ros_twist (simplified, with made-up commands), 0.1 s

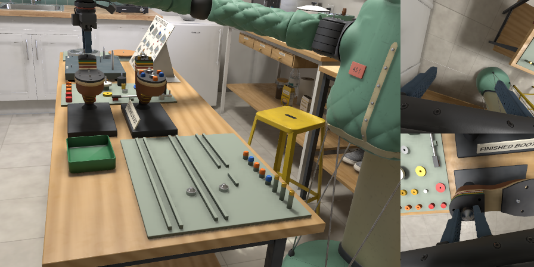R 869 -569 1035, 0 0 -100, 1 100 0, 24. L 564 562 1157, 0 0 -100, 0 -100 0, 110. Base. Camera 1142 788 1306, -44 -81 -39, -89 45 7

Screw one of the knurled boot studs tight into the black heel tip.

right_twist: {linear: {x: 0.000, y: 0.000, z: -0.016}, angular: {x: 0.00, y: 0.00, z: 0.00}}
right_gripper: {position: 0.014}
left_twist: {linear: {x: 0.000, y: 0.000, z: 0.000}, angular: {x: 0.00, y: 0.00, z: 0.00}}
left_gripper: {position: 0.110}
cmd_vel: {linear: {x: 0.000, y: 0.000}, angular: {z: 0.00}}
